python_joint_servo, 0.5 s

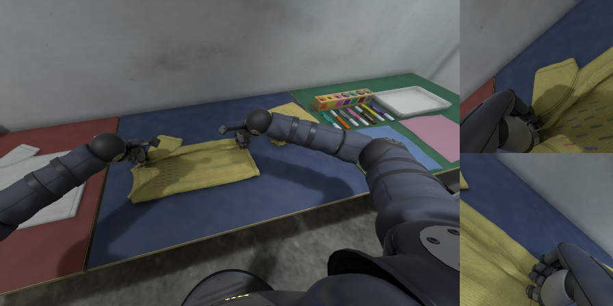R joints 58 47 -68 104 38 -72 59, 584 -207 16, 0 0 -100, 100 -4 0, 5, tips 15 34 125, 21 56 125, 4 53 126, -13 55 121, -28 53 110. L joints 63 40 -73 100 38 -71 59, 597 155 17, 0 0 -100, -100 4 0, 1, tips 15 -36 126, 22 -52 126, 4 -53 126, -13 -53 121, -28 -50 110. Torso joints 581. Base. Camera 123 -23 529, 63 -19 -75, -29 -96 0
right.servo_j([1.010, 0.820, -1.181, 1.824, 0.657, -1.262, 1.031])
right.gripper.move(0.005)
right.move_thumb(0.015, 0.034, 0.125)
right.move_index(0.021, 0.056, 0.125)
right.move_middle(0.004, 0.053, 0.126)
right.move_ring(-0.013, 0.055, 0.121)
right.move_little(-0.028, 0.053, 0.110)
left.servo_j([1.097, 0.702, -1.277, 1.753, 0.671, -1.244, 1.036])
left.gripper.move(0.001)
left.move_thumb(0.015, -0.036, 0.126)
left.move_index(0.022, -0.052, 0.126)
left.move_middle(0.004, -0.053, 0.126)
left.move_ring(-0.013, -0.053, 0.121)
left.move_little(-0.028, -0.050, 0.110)
torso.move(0.581)
base.move(0.000, 0.000, 0.000)

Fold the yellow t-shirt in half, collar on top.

right.servo_j([1.005, 0.816, -1.185, 1.816, 0.657, -1.259, 1.030])
right.gripper.move(0.000)
right.move_thumb(0.015, 0.041, 0.123)
right.move_index(0.021, 0.048, 0.125)
right.move_middle(0.004, 0.048, 0.125)
right.move_ring(-0.013, 0.048, 0.121)
right.move_little(-0.027, 0.049, 0.110)
left.servo_j([1.091, 0.701, -1.281, 1.747, 0.673, -1.242, 1.035])
left.gripper.move(0.000)
left.move_thumb(0.020, -0.078, 0.103)
left.move_index(0.018, -0.028, 0.115)
left.move_middle(0.005, -0.042, 0.120)
left.move_ring(-0.013, -0.047, 0.121)
left.move_little(-0.028, -0.049, 0.110)
